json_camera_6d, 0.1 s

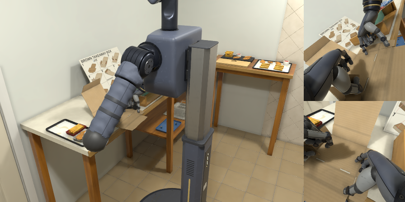R -125 57 1539, -6 100 -6, -90 -2 43, 57, tips 15 -2 124, 15 95 125, 6 43 74, -10 40 66, -22 39 59. L -196 81 1445, -7 64 76, 17 76 -62, 24, tips 18 -20 106, 16 -74 108, 6 -44 74, -10 -40 66, -22 -39 60. Base. Camera 1591, -2 -90 -43
{"right": {"position": [-0.125, 0.057, 1.539], "rotation": [-0.430, -0.082, -0.899, -0.901, -0.023, 0.433], "gripper": 0.057, "thumb": [0.015, -0.002, 0.124], "index": [0.015, 0.095, 0.125], "middle": [0.006, 0.043, 0.074], "ring": [-0.010, 0.040, 0.066], "little": [-0.022, 0.039, 0.059]}, "left": {"position": [-0.196, 0.081, 1.445], "rotation": [0.984, -0.085, 0.158, 0.166, 0.763, -0.625], "gripper": 0.024, "thumb": [0.018, -0.020, 0.106], "index": [0.016, -0.074, 0.108], "middle": [0.006, -0.044, 0.074], "ring": [-0.010, -0.040, 0.066], "little": [-0.022, -0.039, 0.060]}, "base": [0.000, 0.000, 0.000]}

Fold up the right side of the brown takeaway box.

{"right": {"position": [-0.123, 0.065, 1.541], "rotation": [-0.441, -0.077, -0.894, -0.897, 0.013, 0.442], "gripper": 0.057, "thumb": [0.015, -0.002, 0.124], "index": [0.015, 0.096, 0.125], "middle": [0.006, 0.043, 0.074], "ring": [-0.010, 0.040, 0.066], "little": [-0.022, 0.039, 0.059]}, "left": {"position": [-0.186, 0.070, 1.427], "rotation": [0.985, -0.082, 0.150, 0.160, 0.743, -0.650], "gripper": 0.024, "thumb": [0.017, -0.020, 0.107], "index": [0.016, -0.075, 0.108], "middle": [0.006, -0.043, 0.074], "ring": [-0.010, -0.040, 0.066], "little": [-0.021, -0.040, 0.059]}, "base": [0.000, 0.000, 0.000]}
